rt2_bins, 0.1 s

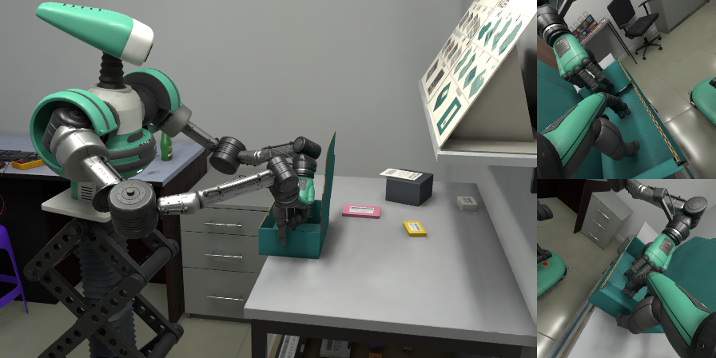R 522 -84 48, 1 0 -100, -6 100 0, 38, tips 15 25 124, 24 78 125, 7 79 125, -10 40 66, -22 39 60. L 512 54 18, -3 -1 -100, -3 100 -1, 52, tips 15 -14 124, 24 -80 125, 6 -81 125, -10 -40 66, -21 -39 60. Base. Camera 824 -1422 636, -24 92 -30, 97 25 -1

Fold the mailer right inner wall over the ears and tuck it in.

0 128 127 128 128 128 128 164 128 129 128 128 128 129 128 128 128 128 128 128 128 128 128 128 128 128 128 128 128 109 128 128 128 128 128 128 128 128 128 128 128 128 128 128 128 128 128 128
